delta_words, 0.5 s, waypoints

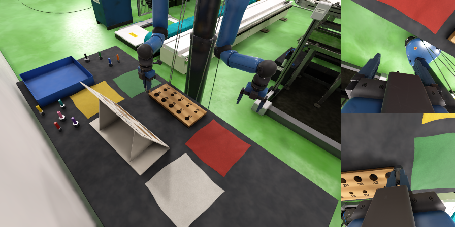R -113 696 825, -1 100 0, -74 -1 67, 13. L 427 664 658, 0 100 0, -86 0 52, 94. Base. Camera 786, 2 75 66, 100 -3 0

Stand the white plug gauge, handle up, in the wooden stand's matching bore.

R right 85 down 2 near 42 ccw 5 close 13 L right 0 B500500500
